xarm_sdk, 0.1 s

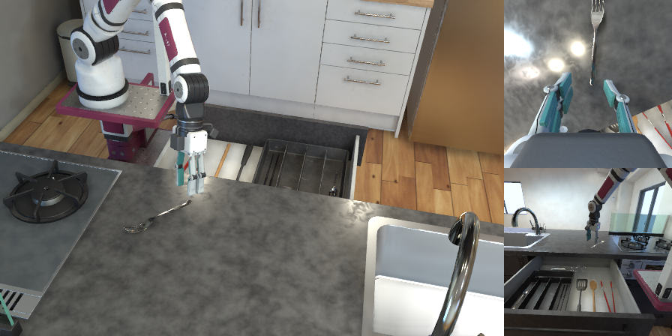R 711 423 916, 32 2 -95, -55 -81 -20, 55. Camera 1664 769 1803, -76 -14 -64, -21 98 3
arm.set_servo_cartesian([711.3, 423.0, 916.4, -167.9, -14.6, -37.6])
arm.set_gripper_position(388)

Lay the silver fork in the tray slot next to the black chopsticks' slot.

arm.set_servo_cartesian([740.9, 395.2, 916.2, -170.2, -18.6, -39.4])
